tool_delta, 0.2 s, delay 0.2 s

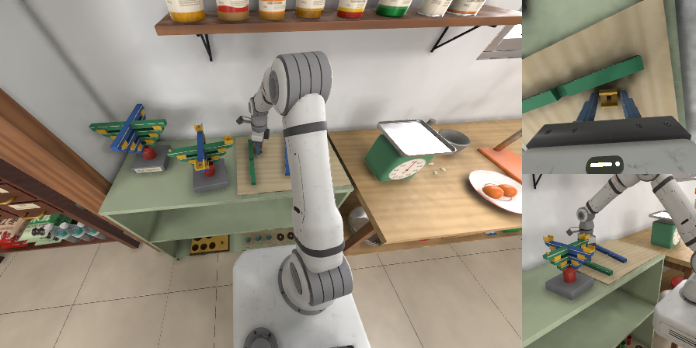R -8 587 624, 0 100 0, 18 0 98, 42. Base. Camera 610, 0 78 62, 100 0 0

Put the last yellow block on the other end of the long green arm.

R500499500500500500460 B500500500
